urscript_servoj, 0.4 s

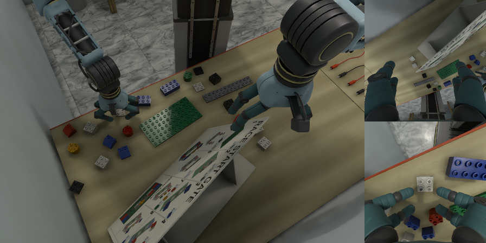R joints -21 54 -27 113 34 -66 -57, 259 -300 17, 0 0 -100, -8 100 0, 35, tips 19 -25 111, 19 26 112, -19 27 112, -19 -27 112. L joints 74 25 -71 96 -103 104 -23, 462 60 331, 0 0 -100, -2 -100 0, 112, tips 19 66 131, 19 -66 131, -19 -66 131, -19 66 131. Torso joints 840. Base. Camera 715 -125 792, -48 3 -88, 6 100 0
servoj([-0.3680, 0.9437, -0.4662, 1.9704, 0.5863, -1.1606, -0.9920]) # right
rq_move(175) # right
set_thumb([0.019, -0.025, 0.111]) # right
set_index([0.019, 0.026, 0.112]) # right
set_middle([-0.019, 0.027, 0.112]) # right
set_ring([-0.019, -0.027, 0.112]) # right
servoj([1.2970, 0.4282, -1.2392, 1.6825, -1.8001, 1.8082, -0.4012]) # left
rq_move(0) # left
set_thumb([0.019, 0.066, 0.131]) # left
set_index([0.019, -0.066, 0.131]) # left
set_middle([-0.019, -0.066, 0.131]) # left
set_ring([-0.019, 0.066, 0.131]) # left
set_torso([0.840])
set_base([0.000, 0.000, 0.0000])

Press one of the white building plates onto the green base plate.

servoj([-0.3604, 0.9356, -0.4756, 1.9473, 0.5946, -1.1474, -1.0136]) # right
rq_move(170) # right
set_thumb([0.019, -0.027, 0.111]) # right
set_index([0.019, 0.027, 0.111]) # right
set_middle([-0.019, 0.026, 0.111]) # right
set_ring([-0.019, -0.027, 0.111]) # right
